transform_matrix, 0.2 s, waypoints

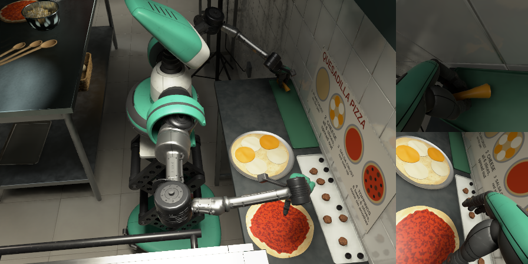R 380 -416 176, 2 2 -100, 51 86 2, 96, tips 15 -12 123, 21 106 124, 4 106 125, -13 107 122, -28 104 102. L 565 322 20, 2 1 -100, -75 -66 -2, 4, tips 15 -37 125, 21 -56 125, 4 -56 126, -10 -40 62, -20 -39 56. Base. Camera 32 -1015 1162, 6 68 -73, 100 -9 -1
right matrix: -0.862 0.507 0.018 0.380 0.508 0.861 0.017 -0.416 -0.007 0.024 -1.000 0.176; gripper: 0.096; thumb: 0.015 -0.012 0.123; index: 0.021 0.106 0.124; middle: 0.004 0.106 0.125; ring: -0.013 0.107 0.122; little: -0.028 0.104 0.102
left matrix: 0.665 -0.747 0.022 0.565 -0.747 -0.665 0.009 0.322 0.008 -0.022 -1.000 0.020; gripper: 0.004; thumb: 0.015 -0.037 0.125; index: 0.021 -0.056 0.125; middle: 0.004 -0.056 0.126; ring: -0.010 -0.040 0.062; little: -0.020 -0.039 0.056
base: 0.000 0.000 0.000

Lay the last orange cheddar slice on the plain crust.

left matrix: 0.665 -0.746 0.021 0.564 -0.747 -0.665 0.009 0.321 0.007 -0.022 -1.000 0.026; gripper: 0.003; thumb: 0.016 -0.038 0.124; ring: -0.010 -0.040 0.063
